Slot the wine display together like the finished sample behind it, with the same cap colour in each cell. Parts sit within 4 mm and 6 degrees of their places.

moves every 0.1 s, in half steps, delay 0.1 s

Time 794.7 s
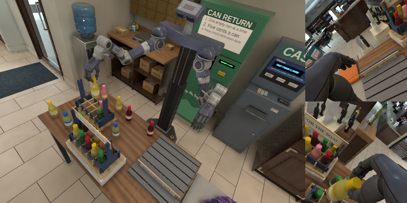C543 R428650446501600498436499423019t514528624i524561626m506562625r490542556l478542551e468647526 L594668392485597481559524577096t515512623i521394624m504394625r487393622l472396602e636685465

R484582514e511542527
R495566508
R500542504
R502518502
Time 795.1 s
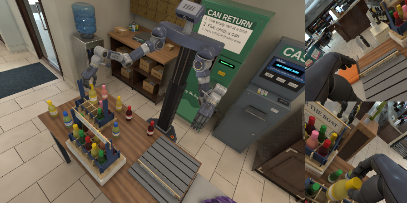C543 R421670451501600498436499423019t514528624i524561626m506562625r490542556l478542551e470656532 L594668392485597481559524577096t515512623i521394624m504394625r487393622l472396602e636685465

R504504502
hold
hold
Ri497486495m500492497r500501499
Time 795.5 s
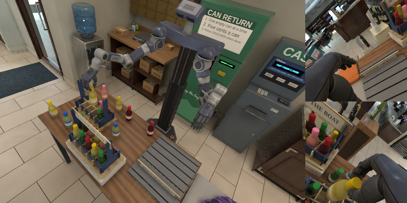C543 R421673451501600498436499423019t514528624i524561626m506562625r490542556l478542551e471657533 L594668392485597481559524577096t515512623i521394624m504394625r487393622l472396602e636685465

R502496502498498500500
R502506502
R502524504
R504544502
